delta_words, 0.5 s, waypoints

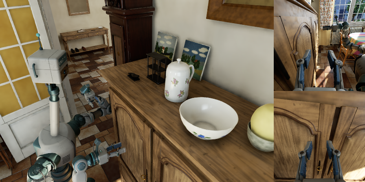R -115 764 696, 86 7 50, 51 -13 -85, 40. L -326 753 1108, 55 7 -83, -83 7 -55, 48. Base. Camera 1899, -2 51 86, 100 4 0

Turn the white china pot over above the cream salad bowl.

R left 1 up 1 close 11 L left 1 up 2 near 1 tipaway 0 close 1
